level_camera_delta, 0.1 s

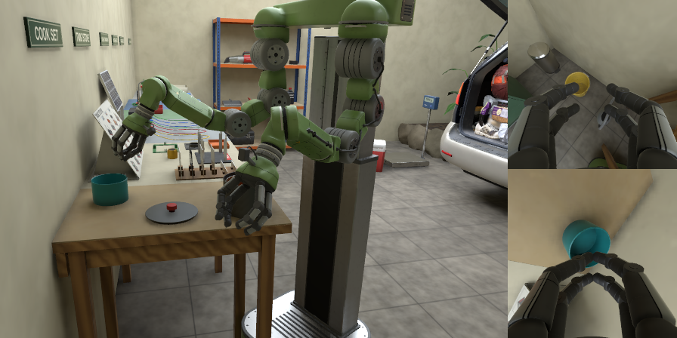R -435 358 1264, -47 86 -20, -54 -46 -71, 0, tips 18 -5 146, 18 8 146, -18 7 146, -18 -6 146. L -32 352 748, -42 74 -52, -78 0 63, 40, tips 18 28 146, 18 -28 146, -18 -28 146, -18 28 146. Base. Camera 516, 1 30 95, 100 -2 0

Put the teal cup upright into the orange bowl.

R487513494507499484500t500503499i500496498m500496498r500504498 L500500500t500500500i500500500m500500500r500500500 B500500500
